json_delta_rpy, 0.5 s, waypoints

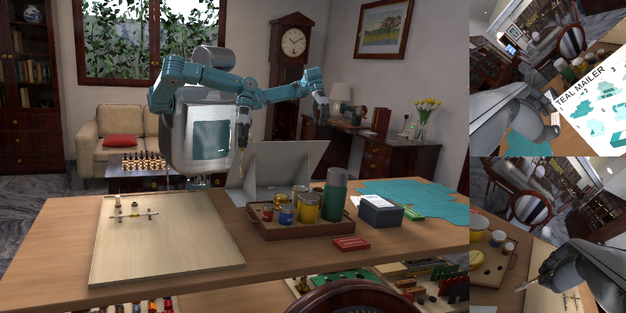R 520 -75 1098, -1 -1 -100, 76 -66 0, 2, tips 14 38 124, 23 52 125, 6 58 126. L 468 360 1153, 0 0 -100, -98 17 0, 29, tips 15 -25 124, 24 -69 126, 6 -69 126. Base. Camera 1506 -748 1391, -81 52 -28, 53 85 6

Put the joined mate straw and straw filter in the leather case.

{"right": {"position": {"x": 74.1, "y": 68.1, "z": -72.0}, "rotation": {"roll": -0.6, "pitch": -0.5, "yaw": 13.5}, "grip": 0.00, "thumb": {"thumb_x": -1.9, "thumb_y": 10.9, "thumb_z": -3.9}, "index": {"index_x": -0.3, "index_y": -0.4, "index_z": -0.1}, "middle": {"middle_x": -0.4, "middle_y": -10.1, "middle_z": -4.7}}, "left": {"position": {"x": -0.2, "y": -0.2, "z": -0.1}, "rotation": {"roll": -0.1, "pitch": 0.0, "yaw": 0.0}, "thumb": {"thumb_x": 0.1, "thumb_y": 0.3, "thumb_z": 0.0}}}
